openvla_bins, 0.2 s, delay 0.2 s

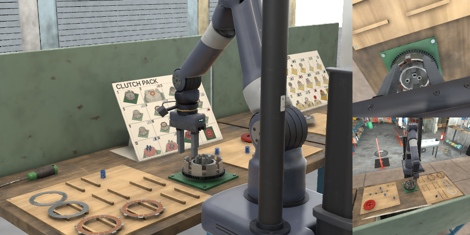R 36 103 1546, 2 97 23, -70 -15 70, 46. Base. Camera 1422, -2 -97 -23

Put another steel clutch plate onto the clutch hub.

98 134 106 128 128 128 106 128 128 128
